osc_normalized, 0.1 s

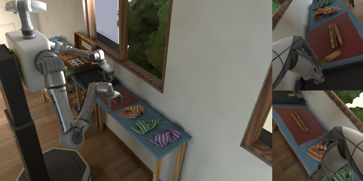R 416 -264 132, 0 0 -100, 90 43 0, 104, tips 9 -10 133, 25 112 135, 6 113 135, -11 113 131. L 610 105 69, -1 1 -100, -30 95 1, 1, tips 18 -39 122, 19 -65 123, 7 -48 70, -11 -45 62. Base. Camera -284 -1373 1137, 52 65 -56, 79 -61 3

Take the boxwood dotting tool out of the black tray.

[0.000, 0.000, 0.000, 0.000, 0.000, 0.000, -1.00, 0.000, 0.000, 0.000, 0.000, 0.000, 0.000, 0.000, 0.000, 0.000, 0.000, 0.000, 0.000, -0.015, -0.052, 0.004, 0.001, -0.004, 0.091, 0.99, 0.000, 0.000, 0.000, 0.000, 0.000, 0.000, 0.000, 0.000, 0.000, 0.000, 0.000, 0.000, 0.000, 0.000, 0.000]
